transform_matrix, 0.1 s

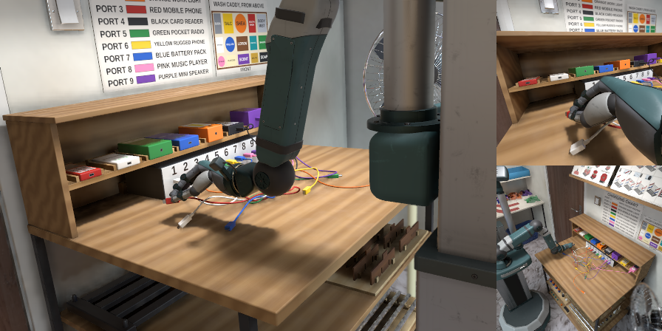R 29 679 838, -48 70 -53, 64 69 33, 0, tips 19 40 124, 23 50 124, 6 56 125. Base. Camera -554 8 1117, 75 61 -25, 61 -79 -8
matrix: -0.600 0.643 -0.475 0.029 0.184 0.689 0.701 0.679 0.778 0.333 -0.532 0.838; gripper: 0.000; thumb: 0.019 0.040 0.124; index: 0.023 0.050 0.124; middle: 0.006 0.056 0.125
base: 0.000 0.000 0.000

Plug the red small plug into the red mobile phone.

matrix: -0.601 0.643 -0.475 0.029 0.184 0.689 0.701 0.678 0.778 0.334 -0.532 0.852; thumb: 0.015 0.050 0.120; index: 0.022 0.049 0.124; middle: 0.005 0.048 0.121
